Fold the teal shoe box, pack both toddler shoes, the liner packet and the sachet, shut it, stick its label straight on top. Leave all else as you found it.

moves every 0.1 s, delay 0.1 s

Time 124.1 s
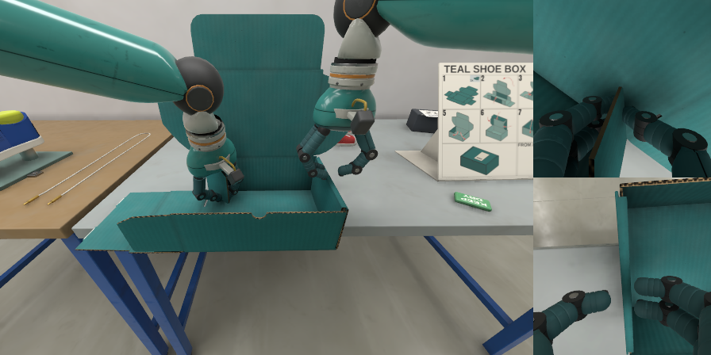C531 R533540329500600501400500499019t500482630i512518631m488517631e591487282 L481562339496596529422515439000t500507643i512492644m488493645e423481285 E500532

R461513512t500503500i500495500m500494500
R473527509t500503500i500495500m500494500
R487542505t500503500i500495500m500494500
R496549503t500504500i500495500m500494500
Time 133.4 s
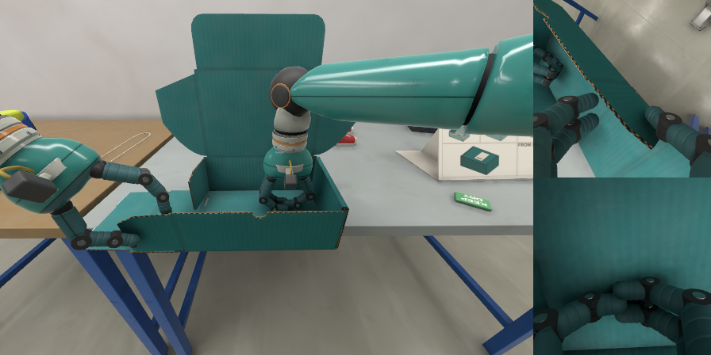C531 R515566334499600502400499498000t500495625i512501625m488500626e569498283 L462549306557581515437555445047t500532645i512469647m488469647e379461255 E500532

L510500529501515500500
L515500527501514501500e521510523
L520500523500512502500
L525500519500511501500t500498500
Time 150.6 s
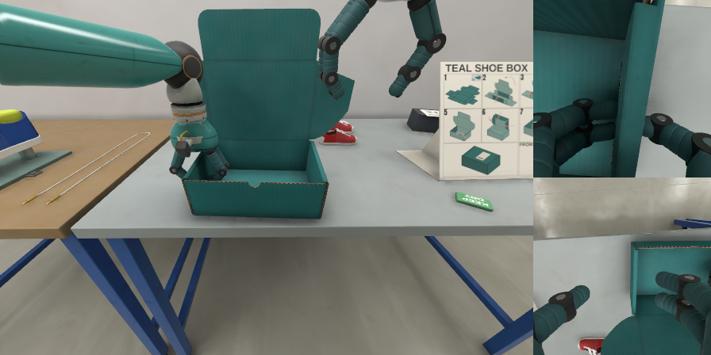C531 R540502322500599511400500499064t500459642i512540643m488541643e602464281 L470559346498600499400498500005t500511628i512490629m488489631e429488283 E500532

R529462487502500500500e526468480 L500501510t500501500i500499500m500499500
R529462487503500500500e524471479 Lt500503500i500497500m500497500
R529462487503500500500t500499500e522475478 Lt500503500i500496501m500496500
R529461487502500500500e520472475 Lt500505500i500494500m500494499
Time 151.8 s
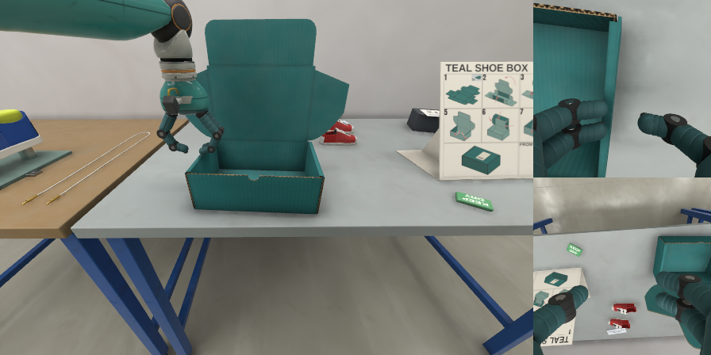C531 R568464310500598522400500500066t500458642i512541643m488541643e624436257 L466543352498600500400498500027t500523629i512479630m488479631e431479286 E500532

L498513500
L498513500
L497511500m500498502
L497503500i500497503m500497503
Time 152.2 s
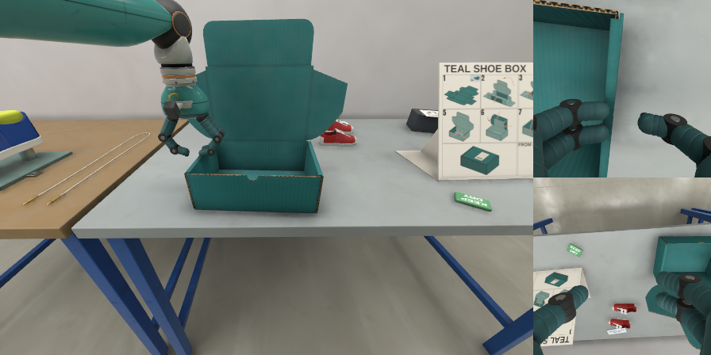C531 R568464310500598522400500500066t500458642i512541643m488541643e624436258 L466545353499600500400499501025t500523629i512481628m488481628e431480287 E500532

L496493498t500505500i500490504m500490504
L495479492t500512502i500479508m500480508
L492466486502500501500t500515508i500481511m500480511
L489459479503500500500t500515512i500489509m500488509
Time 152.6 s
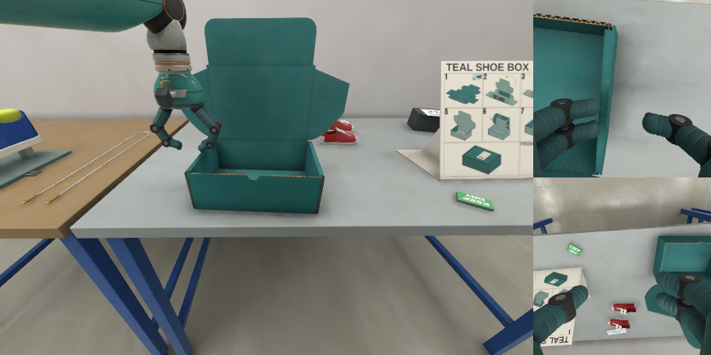C531 R568463310500598522400500500066t500458642i512541643m488541643e624436257 L464538350498600501400498500044t500529631i512468634m488468634e427478286 E500532

L487457475503500500500i500494506m500494506
L486456474503500500500t500505505i500499503m500499503
L487456474503500500500e469479487
L487455474503500500500
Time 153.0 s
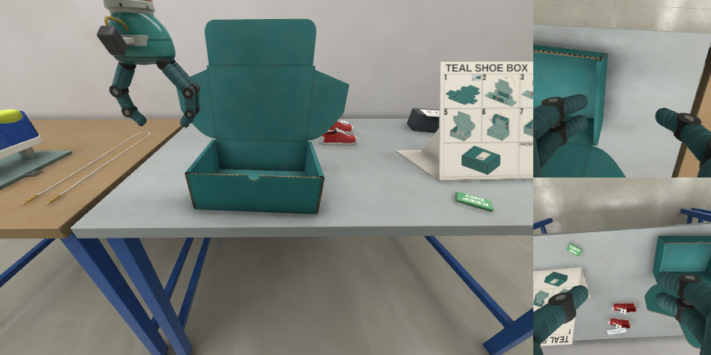C531 R568463310500598522400500500066t500458642i512541643m488541643e624436257 L459519340498600507400498500066t500542642i512459642m488458642e411472281 E500532

L487455474502500500500
L487456474502500500500e478476486
L487455475503500500500e478468484
L486455475503500500500e480466482
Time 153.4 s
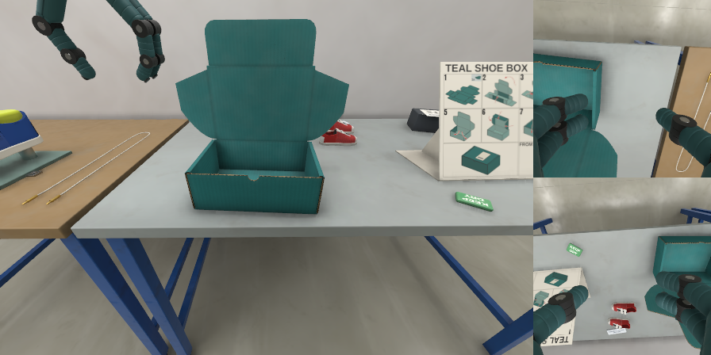C531 R568464310500598522400500500066t500458642i512541643m488541643e624436257 L454501330498599512400498500066t500542642i512459643m488459643e399461275 E500532

L487455474502500500500e482465479
L487455474502500500500e485469479
L487456474503500500500e486469477
L487456475503500500500e487471477
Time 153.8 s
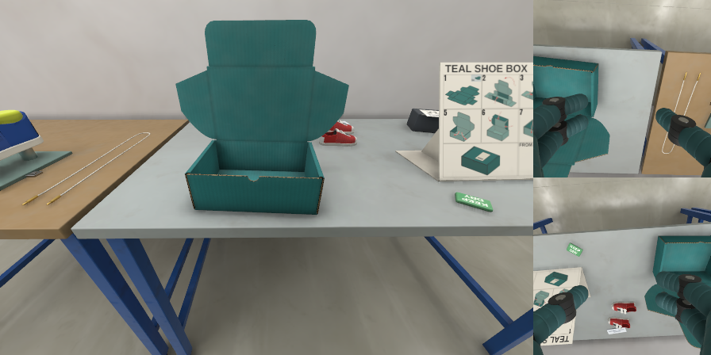C531 R568464310500598522400500500066t500458642i512541643m488541643e624436257 L447478317498598518400498500066t500542642i512459643m488459643e391447265 E500532

L488461478502500500500e490475479
L494479487e495486488
L499494497
R500501501
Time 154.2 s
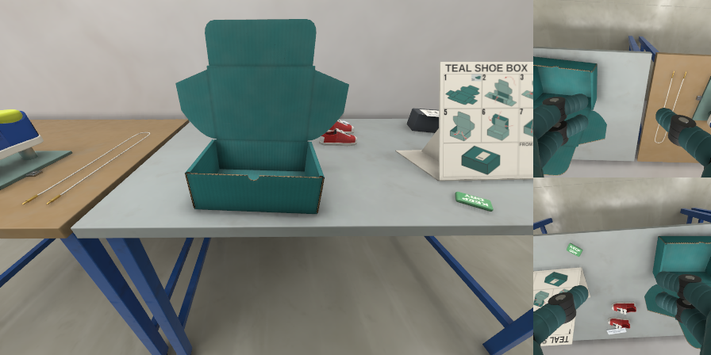C531 R568463310500598522400500500066t500458642i512541643m488541643e624436257 L443465310498598521400498500066t500542642i512459643m488459643e387436257 E500532

hold
hold
hold
R500500499 L500500499
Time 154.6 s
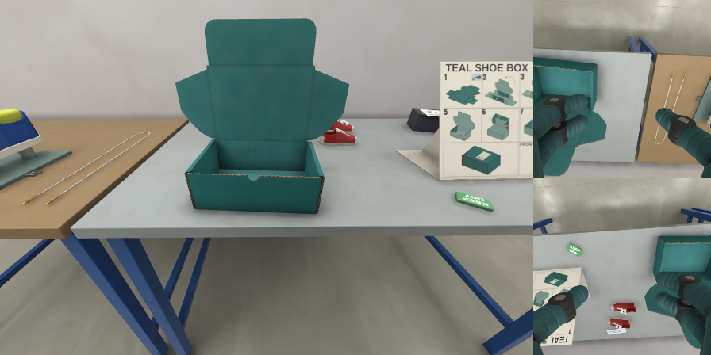C531 R568464310500598522400500500066t500458642i512541643m488541643e624436257 L443465310498598521400498500066t500542642i512459643m488459643e387436257 E500532

R500499498 L500499498
L500499498
hold
hold
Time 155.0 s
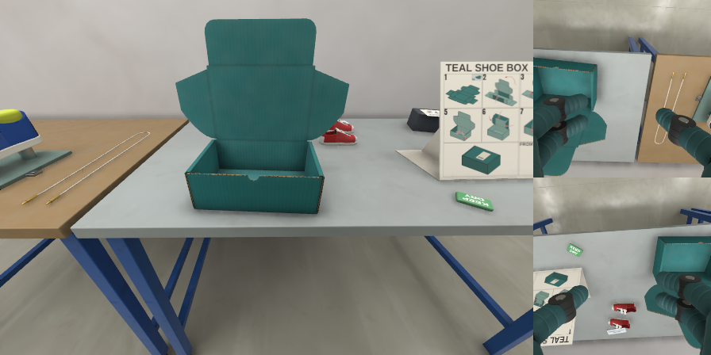C531 R568463309500598522400500500066t500458642i512541643m488541643e624435257 L443464309498598521400498500066t500542642i512459643m488459643e387436257 E500532

hold
B501498500
B504493500
B508485501
B512477501
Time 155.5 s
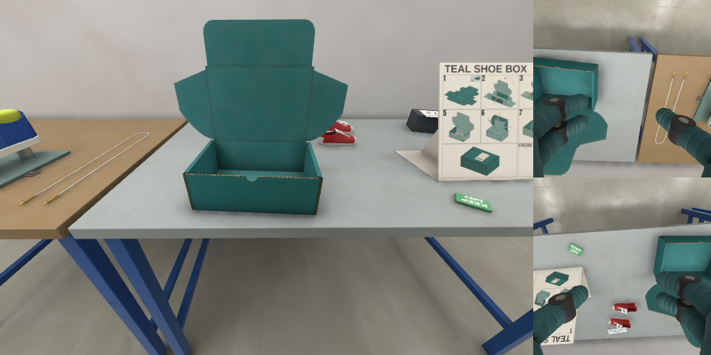C531 R568463309500598522400500500066t500458642i512541643m488541643e624435257 L443464309498598521400498500066t500542642i512459643m488459643e387436257 E500532

B515472501
B517470501
B517470501
B515472501
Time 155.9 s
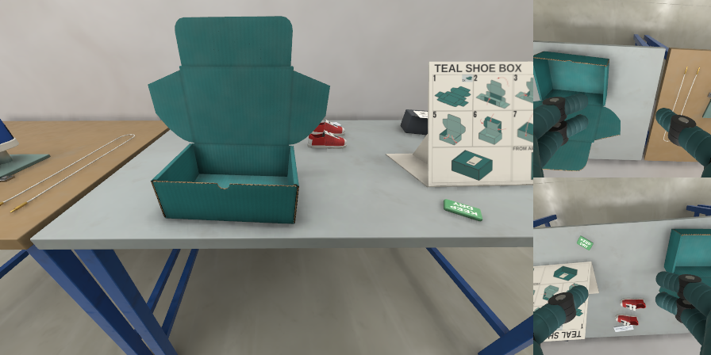C531 R568463309500598522400500500066t500458642i512541643m488541643e623435256 L443464309498598521400498500066t500542642i512459643m488459643e385436256 E500532

B513476501
B510482501
B505490500
hold
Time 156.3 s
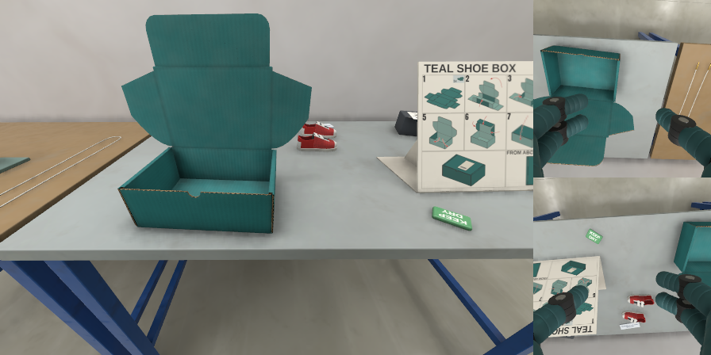C531 R568463309500598522400500500066t500458642i512541643m488541643e623435257 L443464309498598521400498500066t500542642i512459643m488459643e386436256 E500532

hold
hold
hold
hold
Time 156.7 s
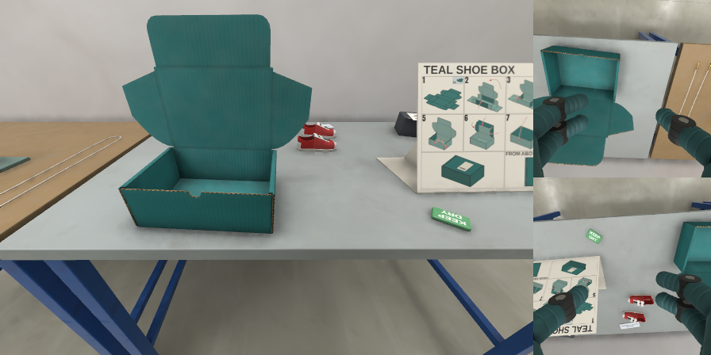C531 R568463309500598522400500500066t500458642i512541643m488541643e625435257 L443464309498598521400498500066t500542642i512459643m488459643e387436257 E500532

hold
hold
R509520502499493499500t500502498i500498497m500498497
R520541506497485498500t500505493i500495493m500495493
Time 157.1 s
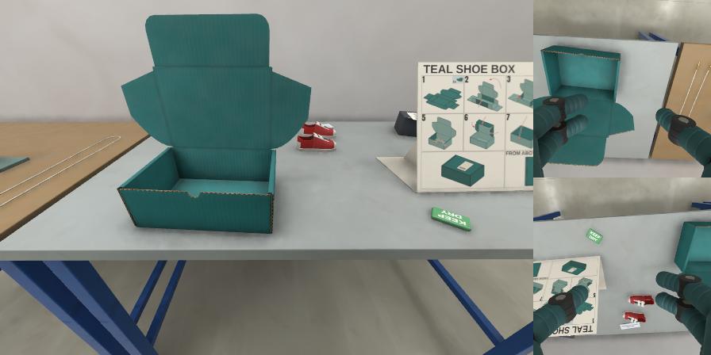C531 R568463309500598522400500500066t500458642i512541643m488541643e624435257 L443464309498598521400498500066t500542642i512459643m488459643e387436257 E500532

R524549507496483498500
R523548506496483499500i500496493m500496493
R522547506497483499500t500502497i500496493m500496493
R522547506497483498500i500497495
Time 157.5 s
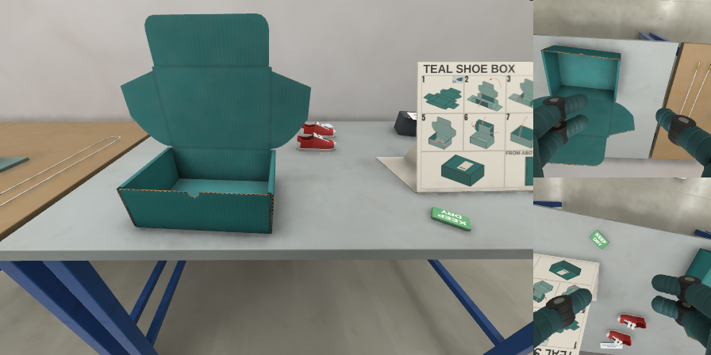C531 R579486312498599515404502472055t500463635i512534635m488535635e631444253 L443464309498598521400498500066t500542642i512459643m488459643e387436257 E500532

R522547506497483498500t500501497m500498497e507513493
R523547506497483498500t500502496
R523547506497483498500t500503499i500499500m500499500
R522548506496484498500t500504502i500496499m500496499
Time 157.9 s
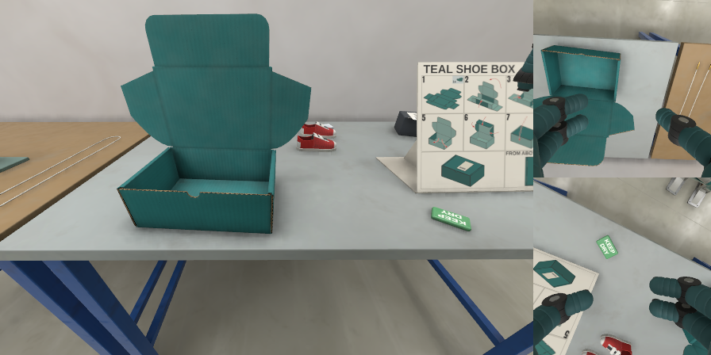C531 R589507315498600510415503448050t500465631i512532631m488532631e634451249 L443464309498598521400498500066t500542642i512459643m488459643e387436257 E500532

R522547507496484498500t500501499i500500499m500499500
R522547507497483498500i500501500m500501500
R522547506497483498500
R521544505497484498500
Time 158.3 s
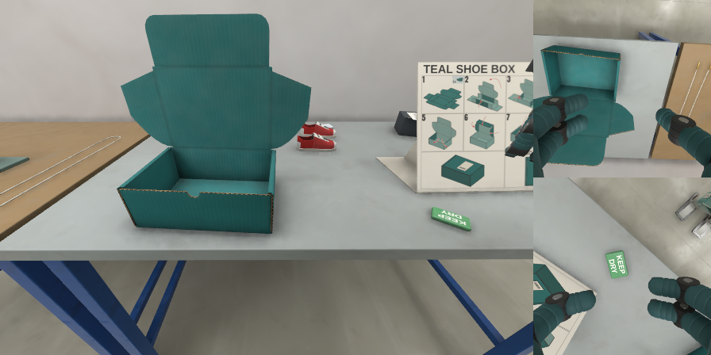C531 R599528318499600503431501428047t500467630i512531630m488531630e634459251 L443464309498598521400498500066t500542642i512459643m488459643e387436257 E500532

R513527503499490498500e498508503
hold
hold
hold
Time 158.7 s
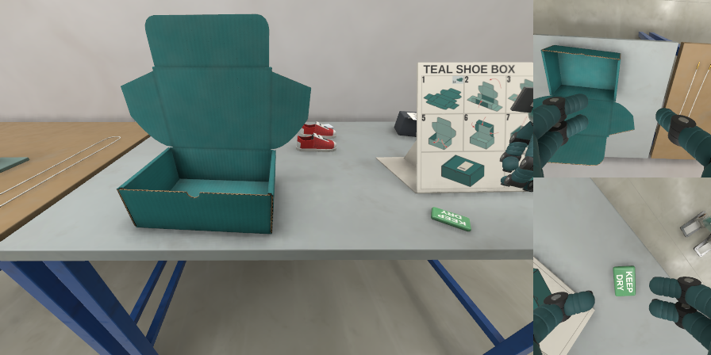C531 R603538319501600501440501420048t500467630i512532631m488532630e633464252 L443464309498598521400498500066t500542642i512459643m488459643e387436257 E500532

R493515505
R487529510
R485534511
R486532510
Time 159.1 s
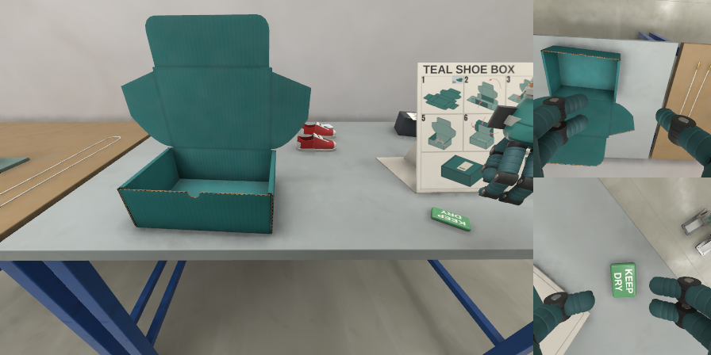C531 R599546322501600501440501420048t500467630i512532631m488532630e631468255 L443465309498598521400498500066t500542642i512459643m488459643e387436257 E500532

R490530506500500500500
R495525503
R499514501
hold
